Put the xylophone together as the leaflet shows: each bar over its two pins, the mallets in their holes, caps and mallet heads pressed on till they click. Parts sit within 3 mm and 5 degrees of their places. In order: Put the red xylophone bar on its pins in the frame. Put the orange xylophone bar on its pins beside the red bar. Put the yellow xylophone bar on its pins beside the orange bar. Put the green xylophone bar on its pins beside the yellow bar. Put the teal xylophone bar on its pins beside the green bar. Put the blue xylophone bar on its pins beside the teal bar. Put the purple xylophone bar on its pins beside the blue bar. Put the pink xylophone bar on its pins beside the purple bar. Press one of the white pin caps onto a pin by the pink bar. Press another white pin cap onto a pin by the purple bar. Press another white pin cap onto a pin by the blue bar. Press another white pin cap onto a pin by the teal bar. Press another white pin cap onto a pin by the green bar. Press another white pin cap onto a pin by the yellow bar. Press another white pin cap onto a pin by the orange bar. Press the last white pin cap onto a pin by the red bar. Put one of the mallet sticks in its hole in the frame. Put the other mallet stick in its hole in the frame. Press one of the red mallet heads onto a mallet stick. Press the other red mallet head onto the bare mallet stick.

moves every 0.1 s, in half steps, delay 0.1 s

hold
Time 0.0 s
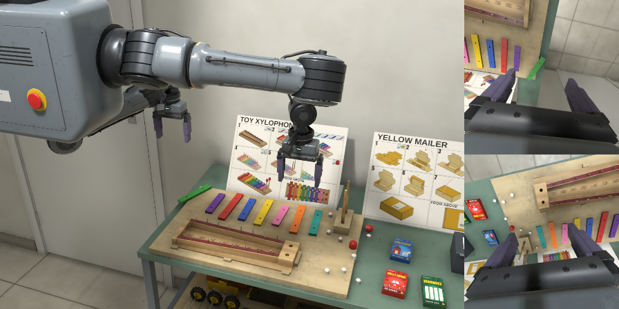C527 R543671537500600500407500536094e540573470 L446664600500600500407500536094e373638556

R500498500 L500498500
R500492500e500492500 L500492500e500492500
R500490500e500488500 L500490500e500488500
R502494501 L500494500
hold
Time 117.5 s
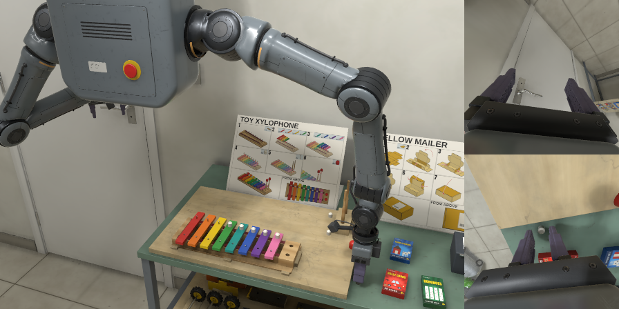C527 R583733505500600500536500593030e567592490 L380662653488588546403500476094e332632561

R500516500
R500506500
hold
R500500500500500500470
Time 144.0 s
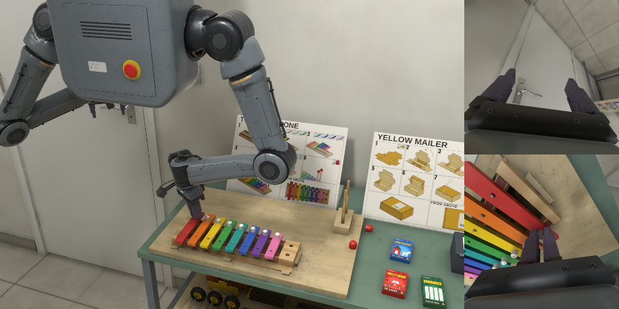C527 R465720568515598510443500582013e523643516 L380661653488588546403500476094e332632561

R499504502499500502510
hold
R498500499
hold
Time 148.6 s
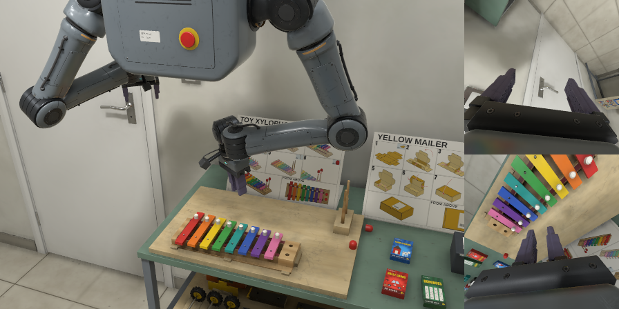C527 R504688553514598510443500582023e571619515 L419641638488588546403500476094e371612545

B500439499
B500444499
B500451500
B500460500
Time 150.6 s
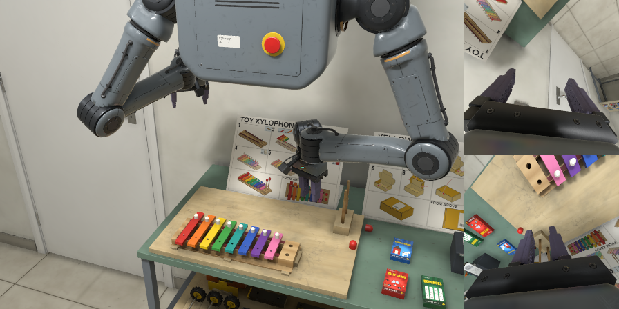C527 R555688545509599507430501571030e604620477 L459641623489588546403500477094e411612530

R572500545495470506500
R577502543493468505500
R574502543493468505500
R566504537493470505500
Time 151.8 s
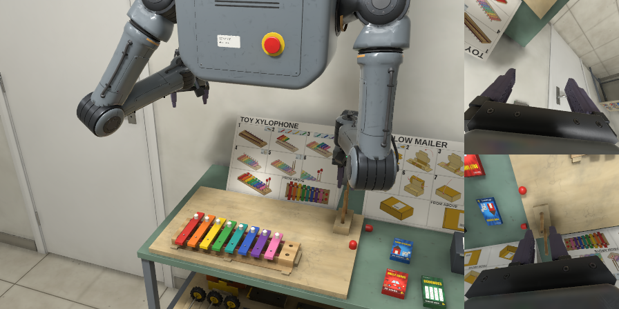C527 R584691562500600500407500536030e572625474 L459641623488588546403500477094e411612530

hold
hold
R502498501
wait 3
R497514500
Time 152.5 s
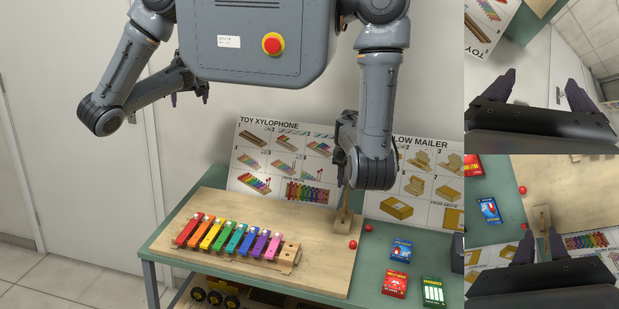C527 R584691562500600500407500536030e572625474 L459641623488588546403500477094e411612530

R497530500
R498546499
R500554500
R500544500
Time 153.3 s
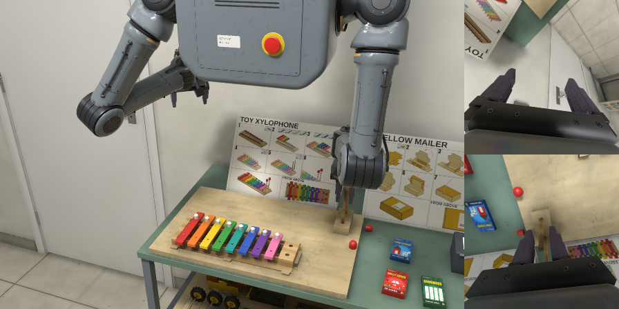C527 R583704562500600500407500536030e567625476 L459641623488588546403500477094e411612530

R500500500500500500470
hold
hold
hold
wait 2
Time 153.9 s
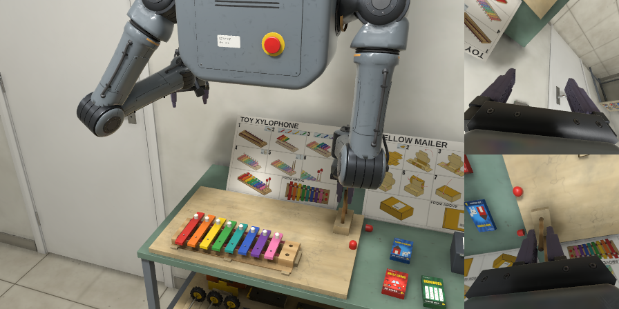C527 R583704562500600500407500536014e567625477 L459641623488588546403500477094e411612530

hold
hold
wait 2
R500486500
R500468500
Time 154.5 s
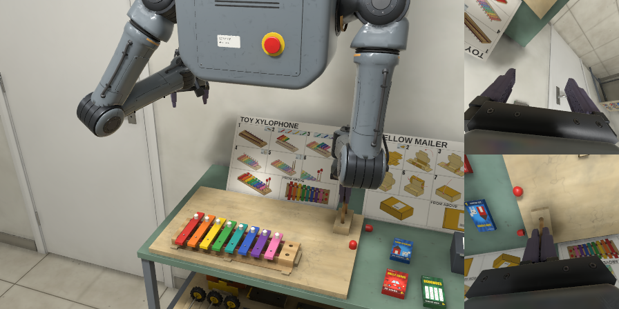C527 R583704562500600500407500536007e567625477 L459641623488588546403500477094e411612530

R501454498
R495444496
R470444482500502500500
R442452466500506500500
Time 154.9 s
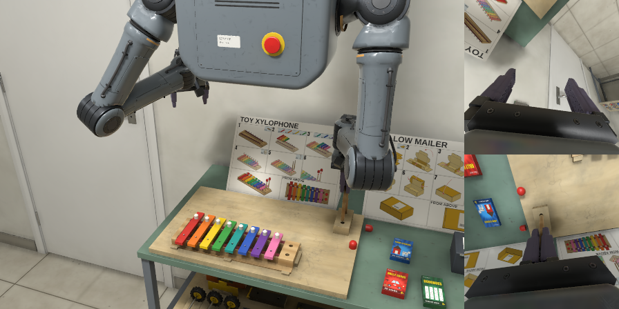C527 R582693561500600500407500536007e571625474 L459641623489588546403500477094e411612530

R422474450499508502500
R413492445499508502500
R407500445500508500500
R407502442500508500500
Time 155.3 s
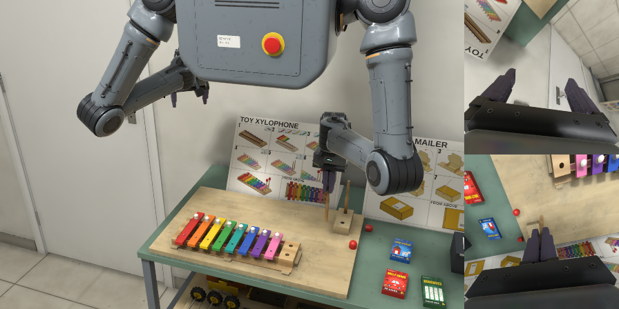C527 R565688550501600500409500541007e581622464 L459641623488588546403500477094e411612530

R408502444499508502500
R409506447499510502500
R422514453499508502500
R439522463499506502500
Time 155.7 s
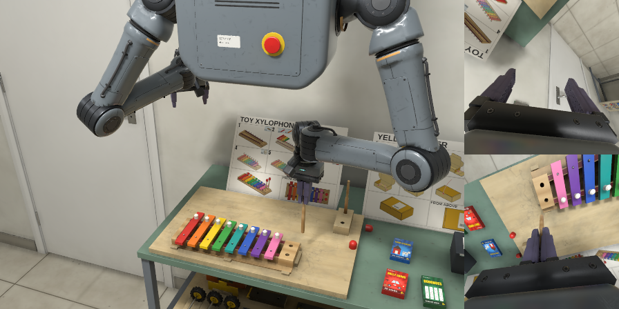C527 R545689537501600500412501548007e595620467 L459641623488588546403500477094e411612530

R460524479
R483524493
R495514496502500501500
hold
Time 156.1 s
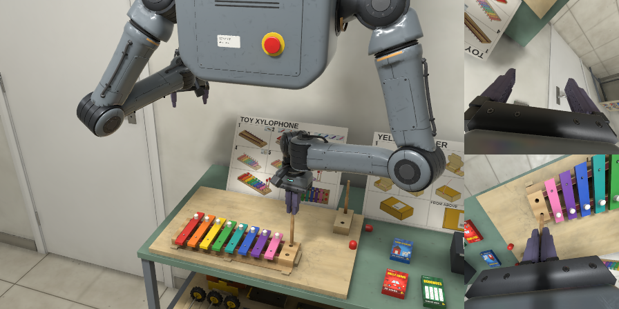C527 R538694533500600499413500549007e594621468 L459641623488588546403500477094e411612530

hold
hold
R499502502
R499506502
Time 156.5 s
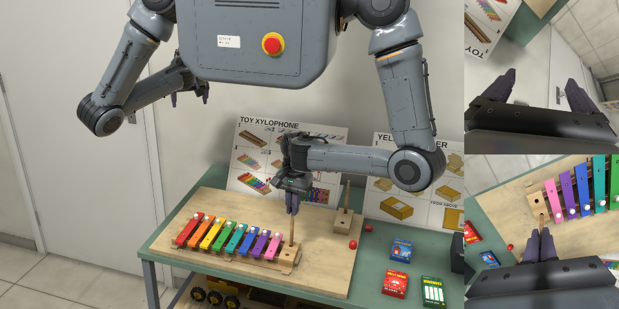C527 R538694533500600500413500549007e594621467 L459641623488588546403500477094e411612530

R502512501
R500518500
R500522500e475502492
R500522500e474502490
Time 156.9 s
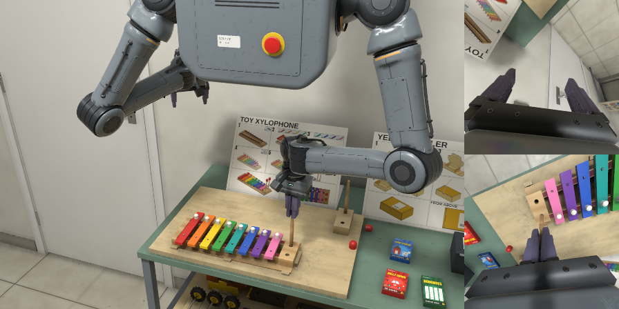C527 R538697533500600500413500549007e591621466 L459641623488588546403500477094e411612530

R500522500e480500493
R500520500e486500495
R500516500e487500497
R500508500e491500498
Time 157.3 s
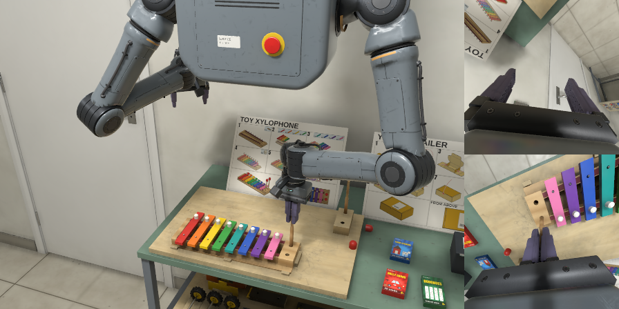C527 R538702533500600500413500549007e586621464 L459641623488588546403500477094e411612530

R502504501e497500500
Re499500502
R500500500
hold
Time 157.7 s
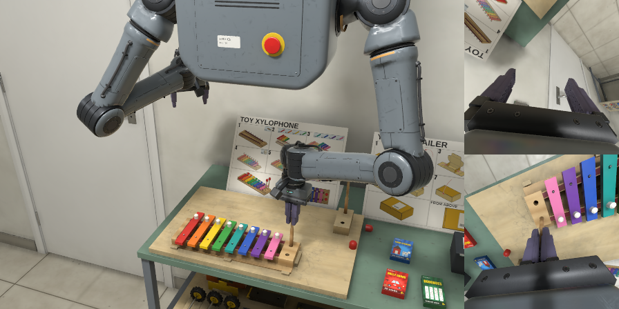C527 R538703533500600500413500549007e585621464 L459641623488588546403500477094e411612530

R500500500500500500515
hold
hold
hold
R500498500
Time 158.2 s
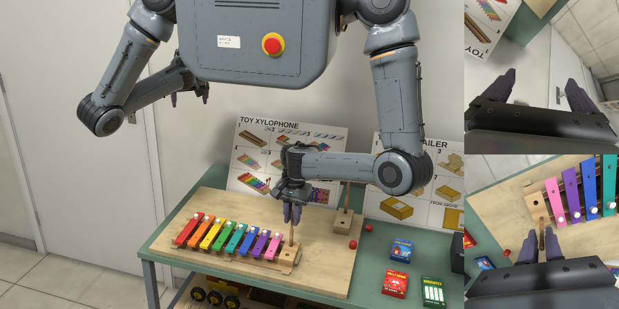C527 R538703533500600500413500549022e585621464 L459641623488588546403500477094e411612530

R500486500
R500468500
R505442504
R511424509500500500508
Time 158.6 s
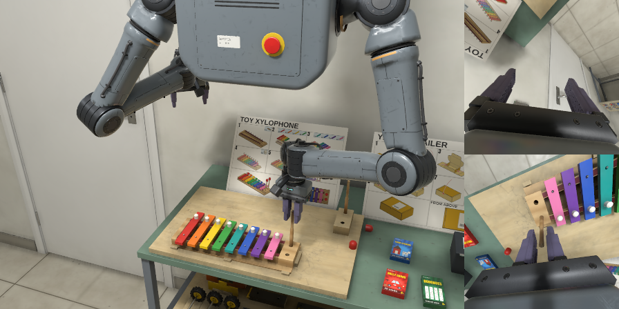C527 R538699533500600500413500549022e588621465 L459641623488588546403500477094e411612530

R537434530498496499500
R562458551498494499500
R575480563500494500500
R581492565500494500500
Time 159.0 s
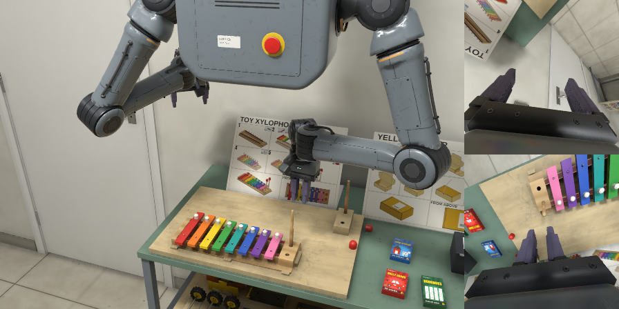C527 R546686540500600500412500547023e597621470 L459641623489588546403500477094e411612530

R582498567500492500500
R584500568500492500500
R582500567500494500500
R583498570501494498500
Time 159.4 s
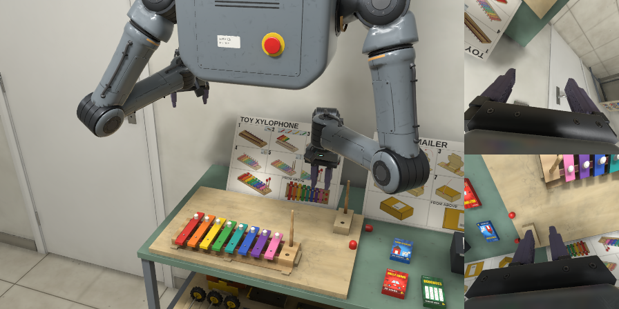C527 R564685554499600500410500543030e584623469 L459641623489588546403500477094e411612530

R583498570501492498500
R581502565501492498500
R569516555500494500500
R551526542
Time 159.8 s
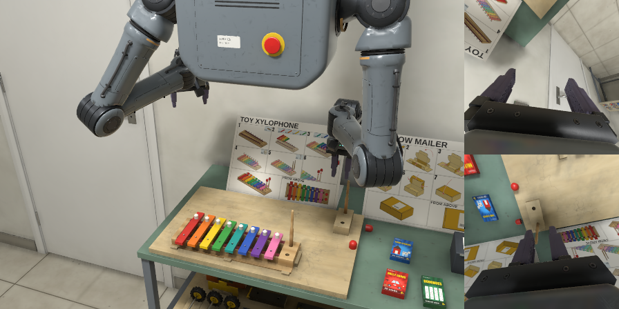C527 R582685570499600500407499537030e576627481 L459641623488588546403500477094e411612530

R527528524
R511524509
R503514500
hold
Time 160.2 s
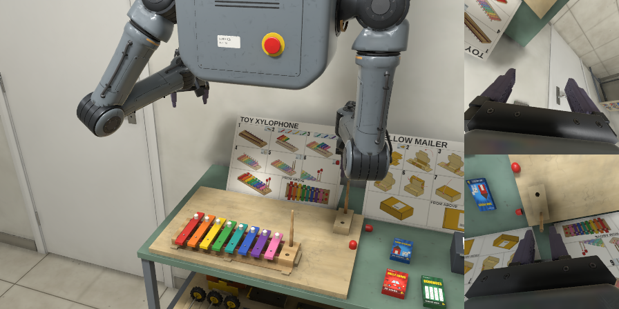C527 R589691576499600500407499536030e573628489 L459641623488588546403500477094e411612530

R500500500
hold
R500502500
R500514500
R499528502
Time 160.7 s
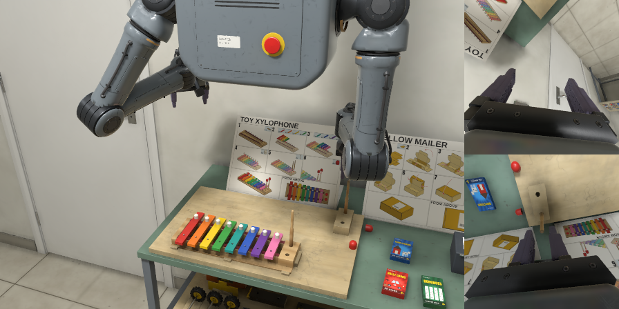C527 R589691576499600500407500536030e573628488 L459641623488588546403500477094e411612530

R499544502
R499552502
R500544500
R500528500
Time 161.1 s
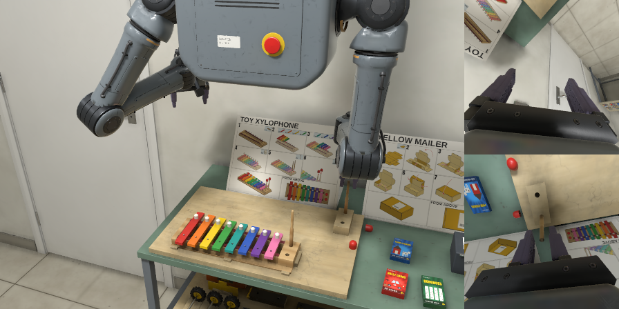C527 R589700576499600500407499536030e569628491 L459641623488588546403500477094e411612530

R500512500
hold
hold
R500500500500498500470
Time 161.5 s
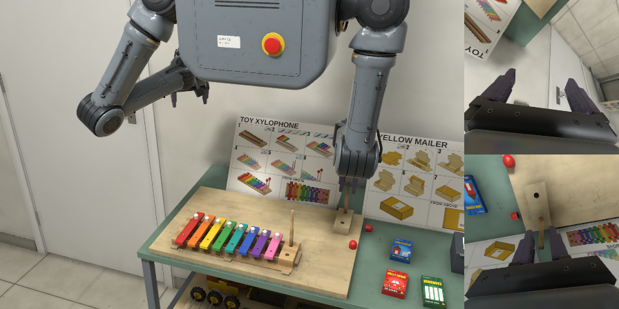C527 R589704576499600500407499536030e568627492 L459641623488588546403500477094e411612530

hold
hold
hold
hold
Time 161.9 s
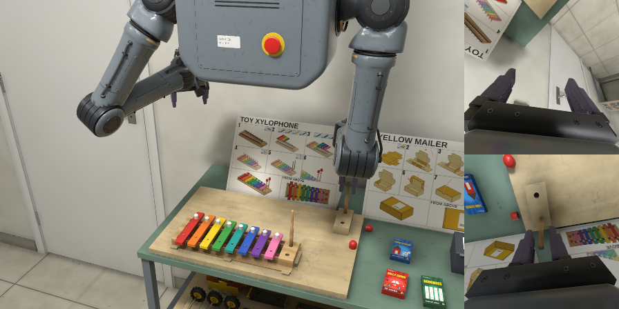C527 R589704576499600500407499536026e568627492 L459641623488588546403500477094e411612530

hold
hold
hold
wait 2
R500486500
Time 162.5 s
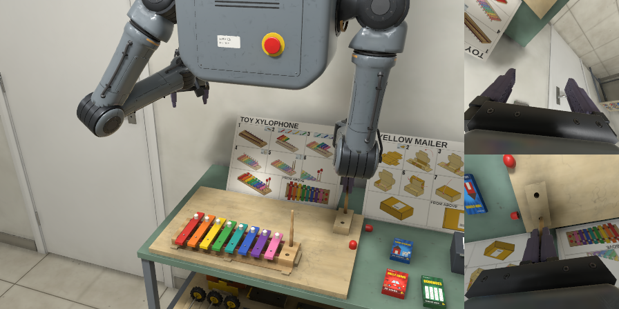C527 R589704576500600500407500536007e568627492 L459641623489588546403500477094e411612530

R500470500
R500454500
R497444495
R481446470
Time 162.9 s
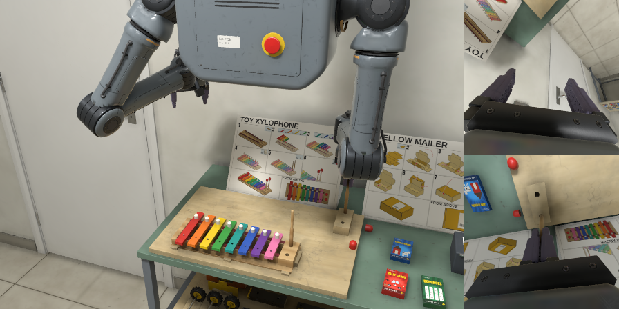C527 R589694576500600500407500535007e571627489 L459641623489588546403500477094e411612530

R465456443
R451478422
R443496413
R440506410
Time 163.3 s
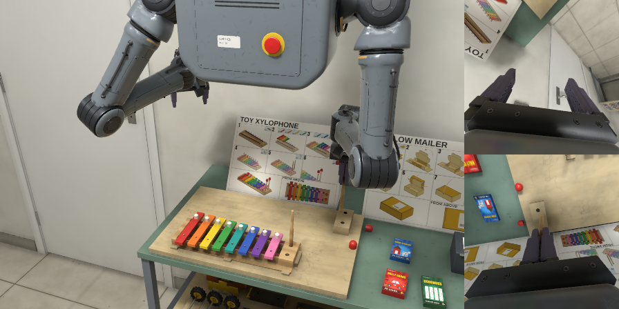C527 R581688563500600500407500536007e574626477 L459641623489588546403500477094e411612530

R439506409
R439506412
R436508415
R428508421
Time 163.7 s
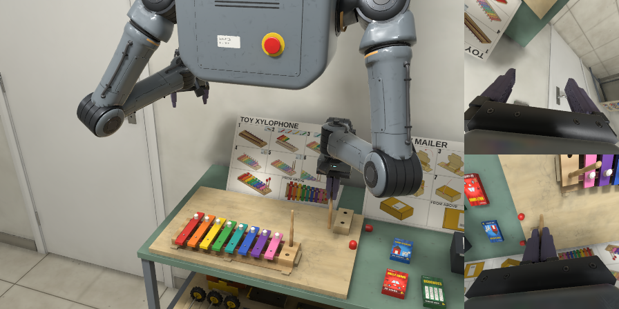C527 R567690543500600500407500535007e578619458 L459641623489588546403500477094e411612530

R420506430e563484486
R413506442e567498521
R406506455e557512550
R413508466
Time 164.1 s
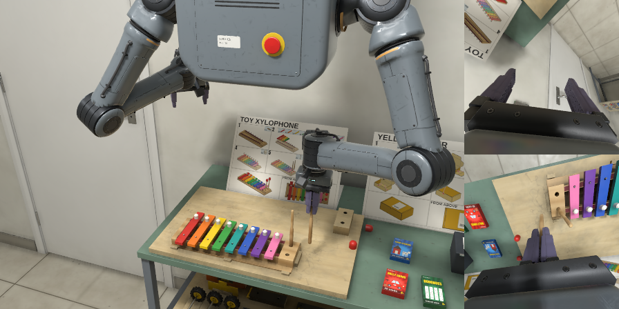C527 R549691528500600500407500536007e592616455 L459641623488588546403500477094e411612530

R426508478
R448510486499500502500
R471510493
R487506497
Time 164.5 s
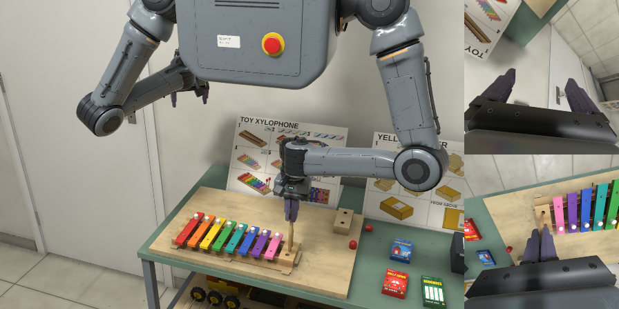C527 R536694523500600500407500536007e596620466 L459641623488588546403500477094e411612531

hold
hold
hold
R499502502
R499506502
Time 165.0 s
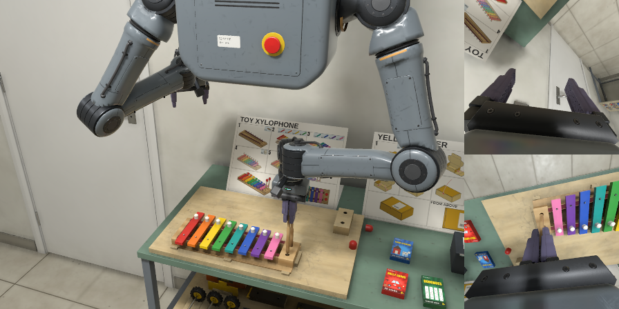C527 R535694523499600500407500536007e594620466 L459641623488588546403500477094e411612530

R500512500
R500518500
R502522501
R500522500
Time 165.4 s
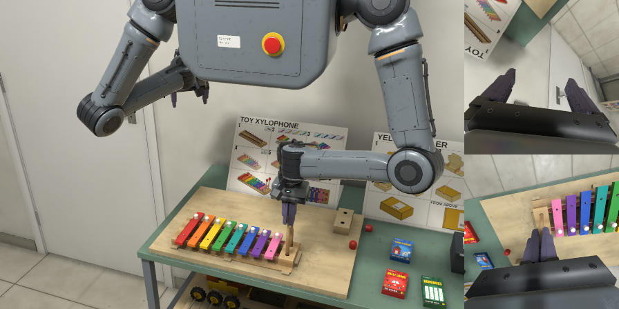C527 R535697523499600500407500536007e591620464 L459641623489588546403500477094e411612530

R500522500
R500520500
R500514500
R500508500
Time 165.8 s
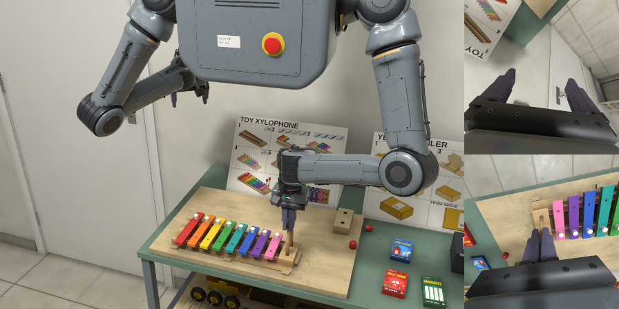C527 R535702523499600500407500536007e586619460 L459641623489588546403500477094e411612530

R500504500
hold
hold
R500500500500500500515
hold
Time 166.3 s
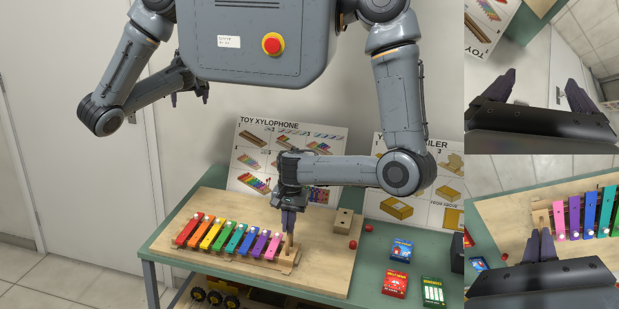C527 R535703523499600500407500536007e585619459 L459641623488588546403500477094e411612530

hold
hold
R500498500
R500486500
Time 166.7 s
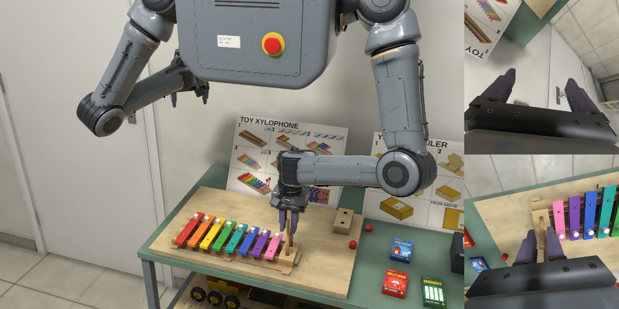C527 R535703523499600500407500536022e585619459 L459641623488588546403500477094e411612530

R502470501
R503444503
R503426503500500500520
R530442508
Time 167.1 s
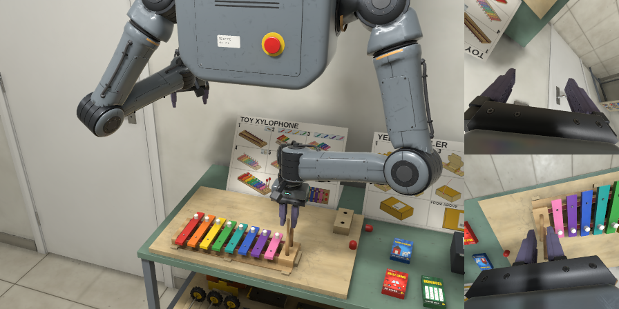C527 R535695523499600500407499536022e592620465 L459641623488588546403500477094e411612530

R562470517
R565500520
R558526519
R556540517
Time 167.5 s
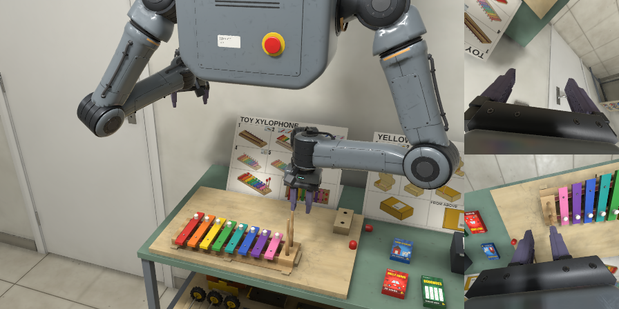C527 R545688527499600500407499536039e599618464 L459641623489588546403500477094e411612530

R566550518
R578558523
R582562524
R584562523501500498500
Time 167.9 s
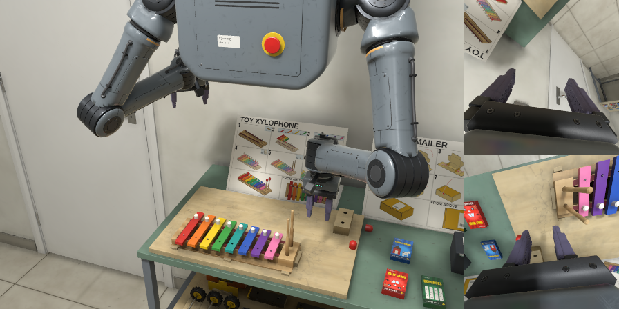C527 R559698531499600499407499536042e573615450 L459641623489588546403500477094e411612530

R585562524
R582560524
R572556524
R559552517
